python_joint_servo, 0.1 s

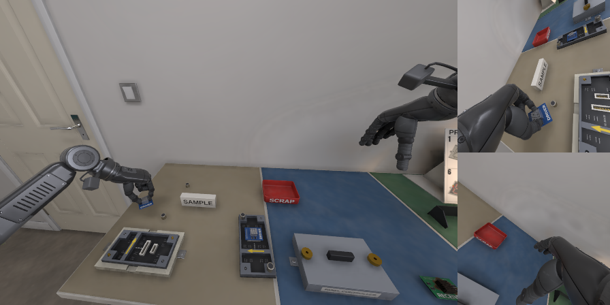R joints 115 57 -66 93 -101 97 -147, 534 -325 311, 0 0 -100, 100 0 0, 96, tips 15 -12 123, 21 106 124, 4 106 125, -13 107 122, -28 104 102. L joints 70 63 -43 89 94 -77 -30, 538 348 96, 1 1 -100, -64 77 0, 7, tips 15 -30 124, 15 -60 125, 7 -45 63, -10 -42 56, -22 -42 51. Torso joints 188. Base. Camera 167 10 497, 87 9 -48, 10 -100 -1
right.servo_j([2.007, 0.995, -1.144, 1.623, -1.761, 1.695, -2.567])
right.gripper.move(0.096)
right.move_thumb(0.015, -0.012, 0.123)
right.move_index(0.021, 0.106, 0.124)
right.move_middle(0.004, 0.106, 0.125)
right.move_ring(-0.013, 0.107, 0.122)
right.move_little(-0.028, 0.104, 0.102)
left.servo_j([1.220, 1.100, -0.754, 1.562, 1.647, -1.351, -0.527])
left.gripper.move(0.007)
left.move_thumb(0.015, -0.030, 0.124)
left.move_index(0.015, -0.060, 0.125)
left.move_middle(0.007, -0.045, 0.063)
left.move_ring(-0.010, -0.042, 0.056)
left.move_little(-0.022, -0.042, 0.051)
torso.move(0.188)
base.move(0.000, 0.000, 0.000)

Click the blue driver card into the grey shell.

left.servo_j([1.139, 1.154, -0.714, 1.706, 1.823, -1.422, -0.740])
left.gripper.move(0.000)
left.move_thumb(0.016, -0.040, 0.121)
left.move_index(0.017, -0.050, 0.122)
left.move_ring(-0.010, -0.043, 0.056)
left.move_little(-0.021, -0.041, 0.052)
